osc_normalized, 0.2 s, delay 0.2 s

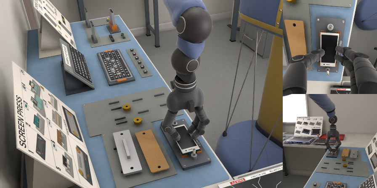R 768 229 42, -1 0 -100, -97 24 1, 32, tips 0 -28 177, 15 27 178, -15 27 178. Camera 1212 802 703, -38 -73 -57, -86 50 -7

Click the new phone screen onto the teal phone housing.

[0.000, -0.002, -0.021, 0.000, 0.000, 0.000, 0.59, 0.000, -0.007, 0.005, 0.000, 0.000, 0.000, 0.000, 0.007, 0.004]
